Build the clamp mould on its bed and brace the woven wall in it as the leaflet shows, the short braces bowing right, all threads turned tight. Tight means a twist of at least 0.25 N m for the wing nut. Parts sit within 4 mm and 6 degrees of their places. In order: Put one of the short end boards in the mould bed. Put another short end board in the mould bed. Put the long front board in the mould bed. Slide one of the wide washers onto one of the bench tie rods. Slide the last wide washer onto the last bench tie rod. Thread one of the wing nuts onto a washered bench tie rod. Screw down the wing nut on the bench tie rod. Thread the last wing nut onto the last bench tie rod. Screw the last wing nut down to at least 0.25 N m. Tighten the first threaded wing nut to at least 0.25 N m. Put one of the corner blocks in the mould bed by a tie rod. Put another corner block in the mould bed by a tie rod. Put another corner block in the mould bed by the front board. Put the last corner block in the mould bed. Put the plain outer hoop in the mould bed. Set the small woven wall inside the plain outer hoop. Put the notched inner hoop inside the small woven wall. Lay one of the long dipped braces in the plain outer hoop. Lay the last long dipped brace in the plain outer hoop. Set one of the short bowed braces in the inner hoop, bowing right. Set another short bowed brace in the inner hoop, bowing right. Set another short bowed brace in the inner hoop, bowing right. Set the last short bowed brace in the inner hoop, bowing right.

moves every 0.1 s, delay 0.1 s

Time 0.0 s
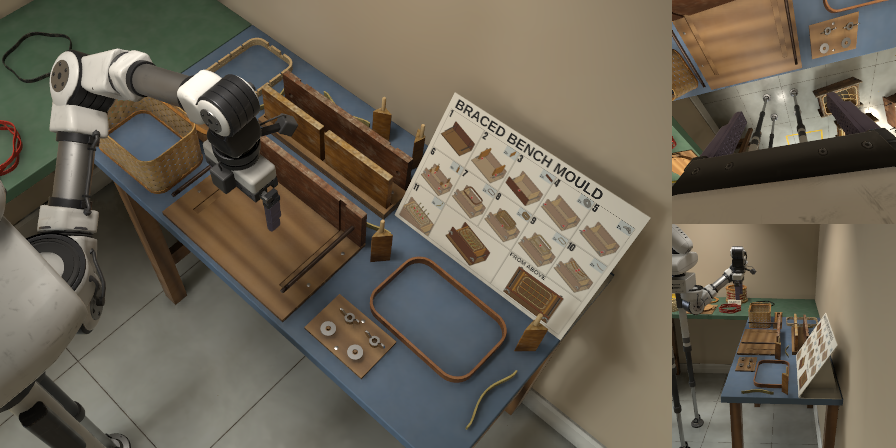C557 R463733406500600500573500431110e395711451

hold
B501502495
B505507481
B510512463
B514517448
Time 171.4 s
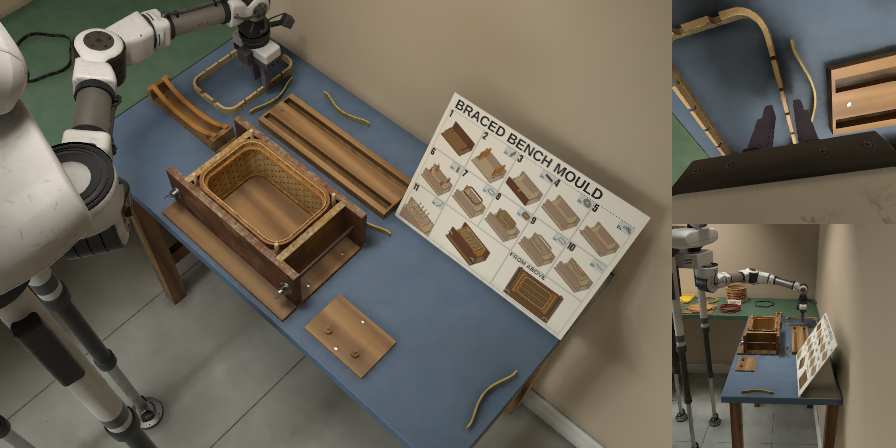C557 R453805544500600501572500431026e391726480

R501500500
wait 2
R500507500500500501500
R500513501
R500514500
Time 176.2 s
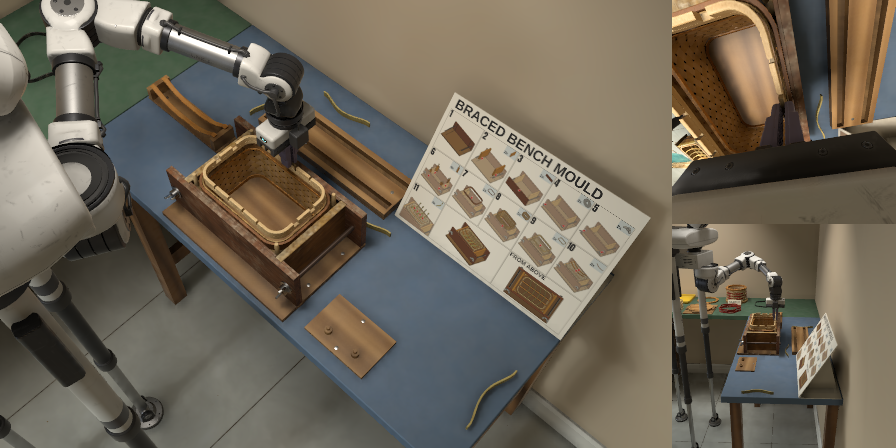C557 R475778461499600500569501572005e388700477

R500509500
R500508500e501502501
Re501499500
R500501500
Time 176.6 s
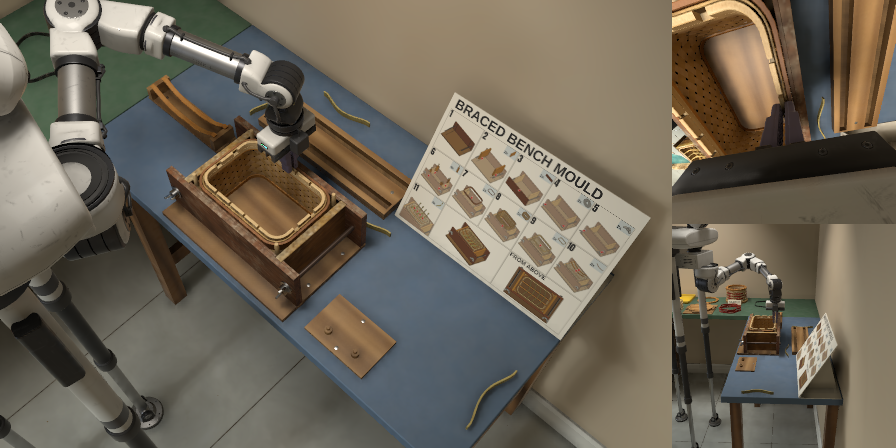C557 R474781461500600500569500573005e389702478

hold
hold
hold
hold
R499501500
hold
hold
R500501500500500500515
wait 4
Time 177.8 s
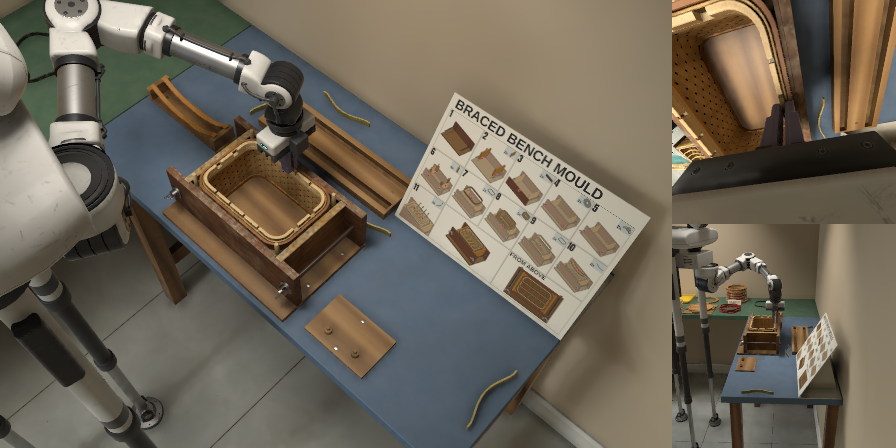C557 R474781461500600500569500572006e389701477

hold
hold
hold
R497490503500500500508
R491481508
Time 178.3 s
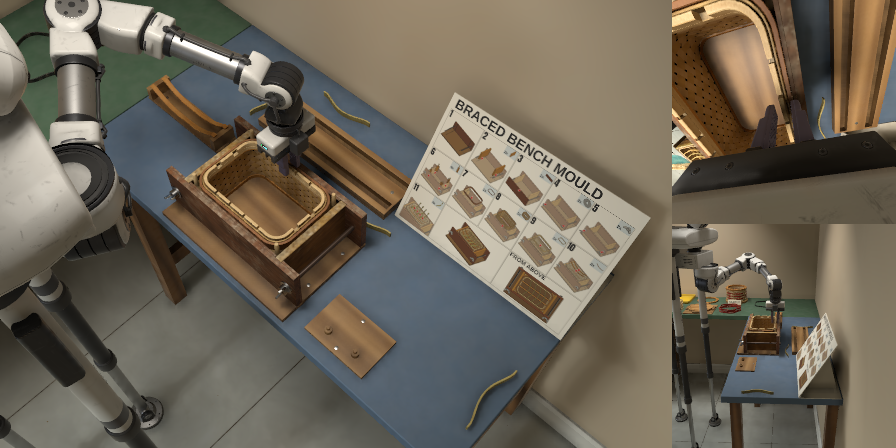C557 R474781461500600500569500572020e389701477

R478481520
R466487531e460493487
R458493538e455497484
R455497540e456502483
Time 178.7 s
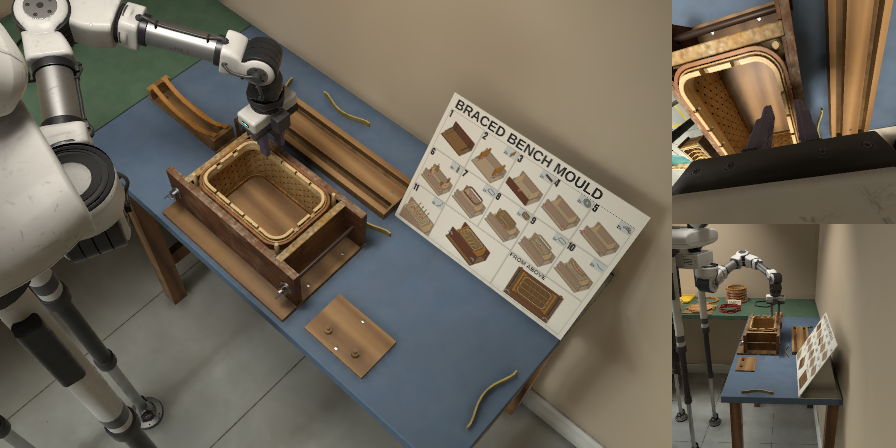C557 R464774471500600500569500573028e378699474

R454500541e459503482
R454501542
R454501542
R454500542e471505483
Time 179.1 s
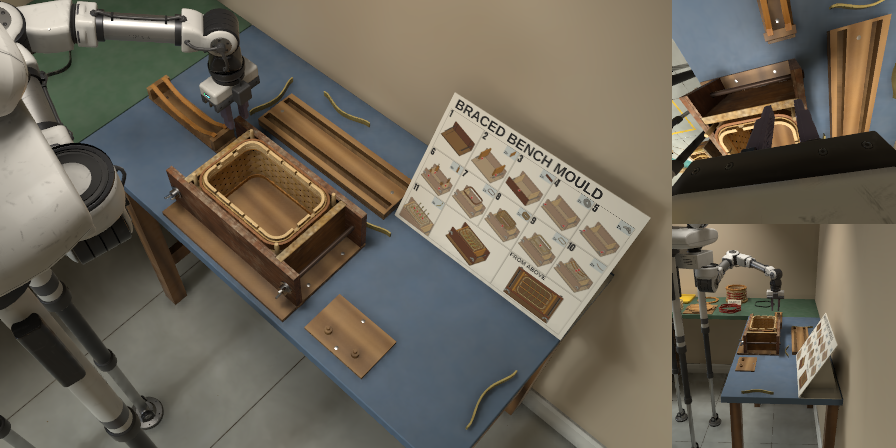C557 R444774488500600499569501572028e360700466

R454500542e476503484
R454501542e480503486
R455504541
R456509540501500500500
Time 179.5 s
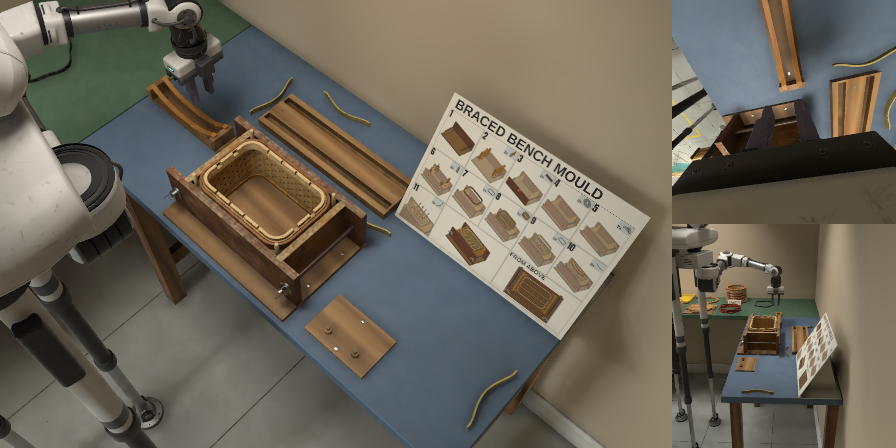C557 R424775505500600499569501573028e350702460

R462524535
R471538528e495522501
R482545517e500520504
R491544508
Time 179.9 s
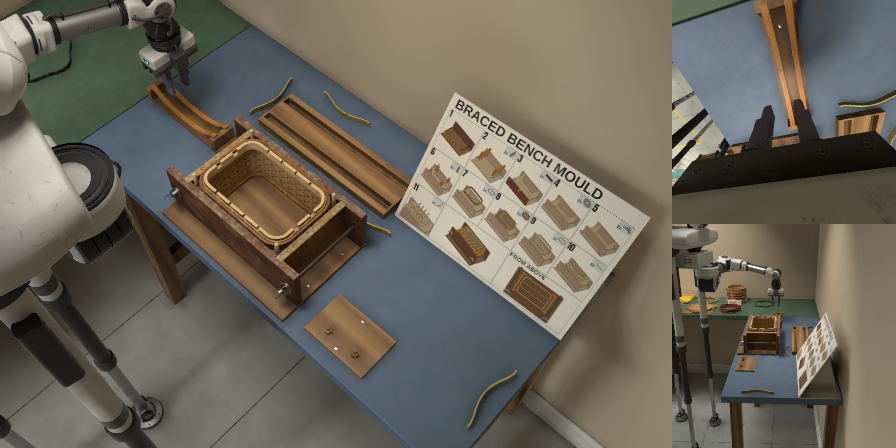C557 R410786519500600500569500572028e345710458

R498536502
R500525501
R501513500
hold
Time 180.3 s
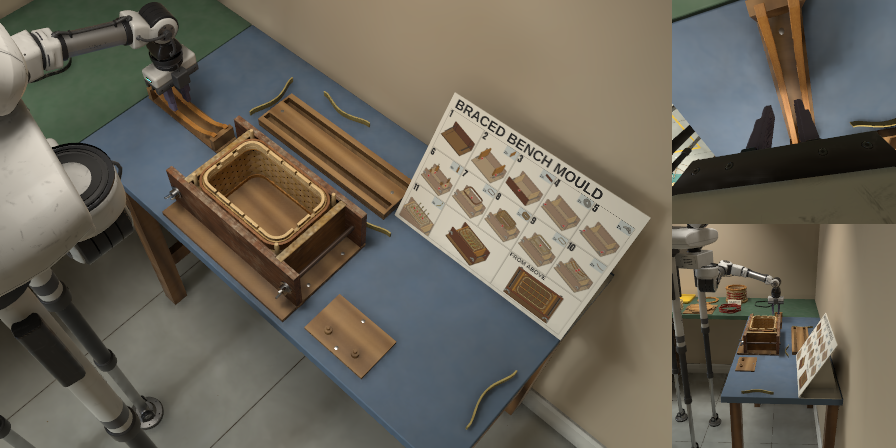C557 R408800520500600500569500572028e346718459

hold
hold
R500509500
R500519500500499500500
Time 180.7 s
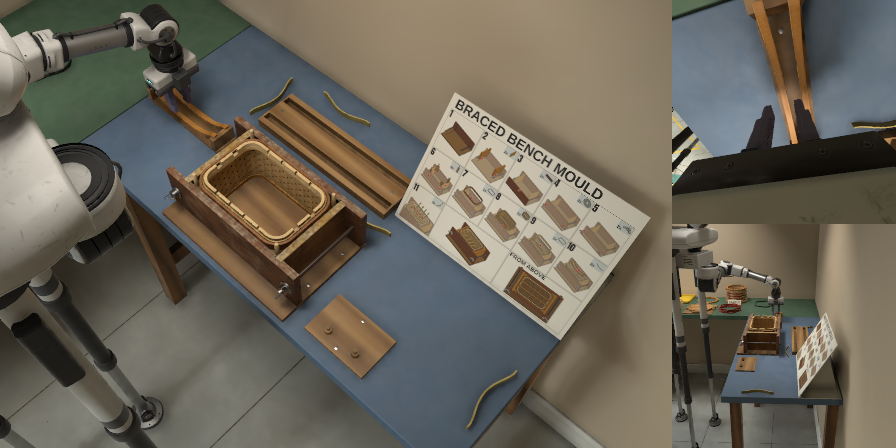C557 R409800520500600500569500572028e346718459

R500524500
R500523500e503510503
R499518500
R499513500
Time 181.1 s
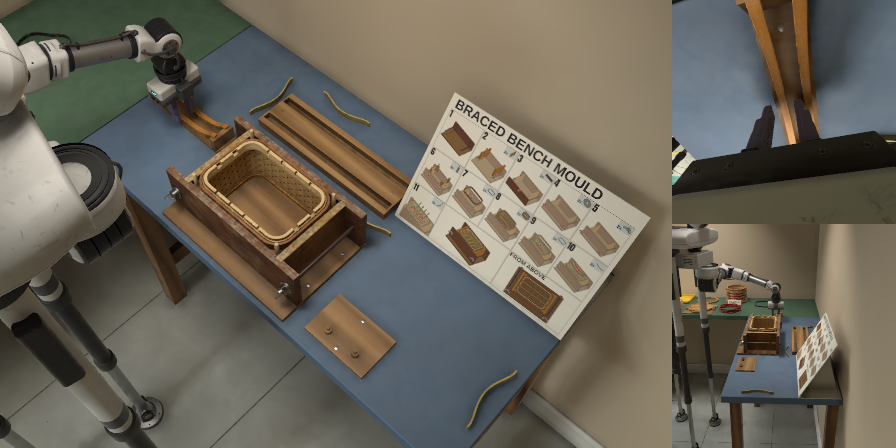C557 R408810520500600500568500573028e347723460

R500507500
hold
hold
R500500500500500501472
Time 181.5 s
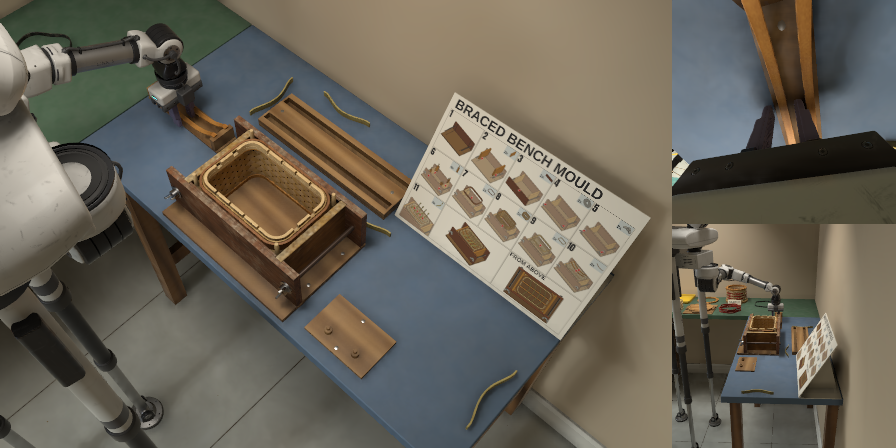C557 R408812520500600500568500573028e347725461

hold
hold
hold
hold
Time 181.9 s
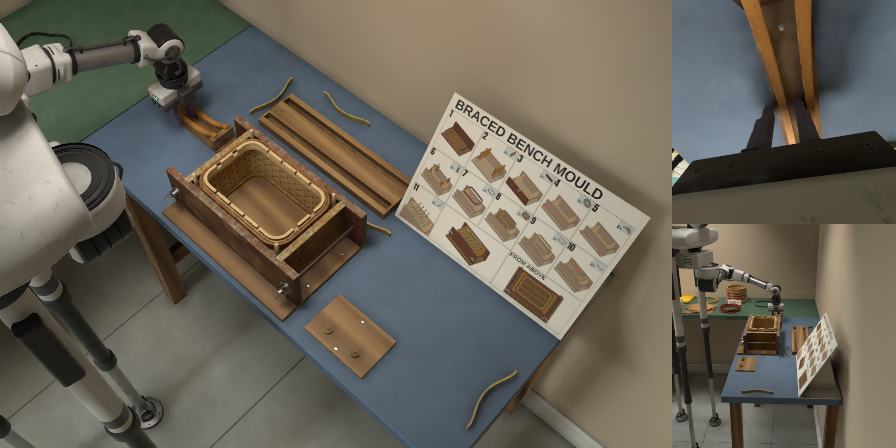C557 R408812520499600500568501573021e347725461

hold
hold
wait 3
R500489500
R500477499
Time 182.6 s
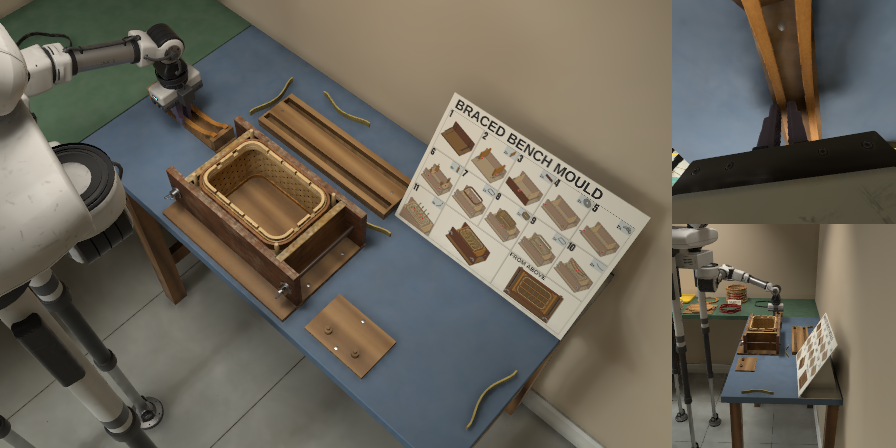C557 R408812520499600500568501573010e347725461

R500463499e497479497
R501455498499500500500e498474497
R505445494498500501500e500470497
R509442488497500503500e504466498
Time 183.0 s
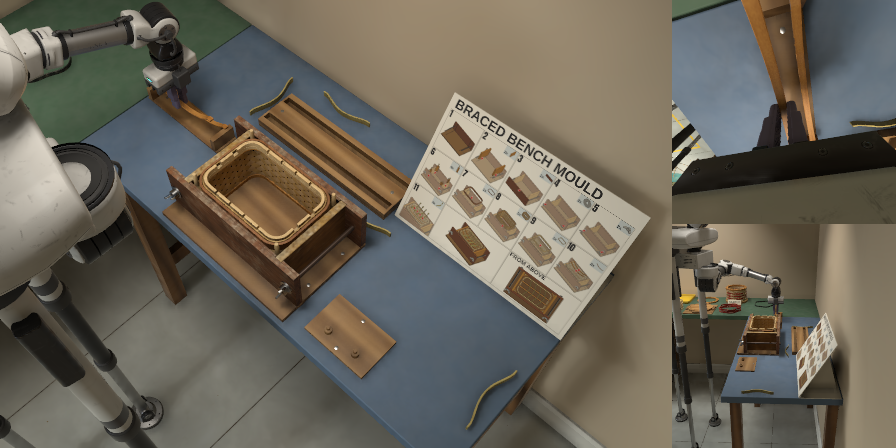C557 R409795519499600500568501573010e346717459

R518447477496500503500e507467499
R527458467496500503500e510471501
R534476457496500504500
R538491452496500504500
